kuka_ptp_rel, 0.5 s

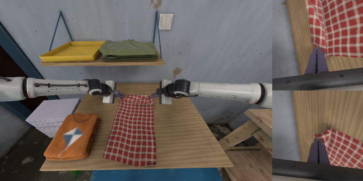R joints 91 42 -106 102 -127 45 -13, 611 -121 955, 61 27 -74, -78 7 -62, 2. L joints 95 35 -116 91 65 -30 -28, 632 102 929, 55 -36 -75, -79 8 -61, 3. Torso joints 404. Base. Head 0 40. Camera 155 0 1383, 77 0 -64, 0 -100 0

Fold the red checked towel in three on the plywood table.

R: PTP_REL {A1 -2.03, A2 4.39, A3 0.98, A4 11.21, A5 -4.04, A6 4.25, A7 7.08}
R: GRIP(0.0)
L: PTP_REL {A1 1.58, A2 3.01, A3 -1.16, A4 8.54, A5 -3.65, A6 -4.98, A7 5.87}
L: GRIP(3.1)
SET_torso({t1 2.8})
